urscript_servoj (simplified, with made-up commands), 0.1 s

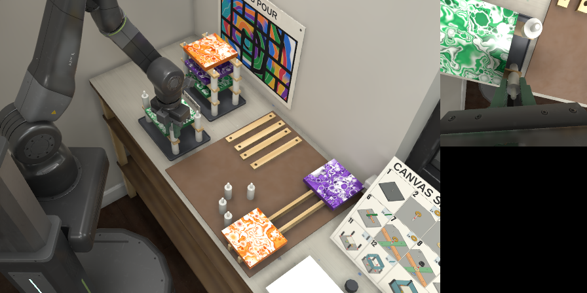R joints 50 41 112 0 27 -16, 245 -318 908, 0 0 -100, -56 -83 0, 21. Torso joints 538. Base. Camera -626 -461 1919, 63 0 -78, 0 -100 0
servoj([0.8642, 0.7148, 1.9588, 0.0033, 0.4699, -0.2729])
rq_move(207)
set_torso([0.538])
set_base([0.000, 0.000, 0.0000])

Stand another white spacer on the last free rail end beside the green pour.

servoj([0.8637, 0.7185, 1.9585, 0.0028, 0.4676, -0.2717])
rq_move(172)
set_base([0.000, 0.000, 0.0002])
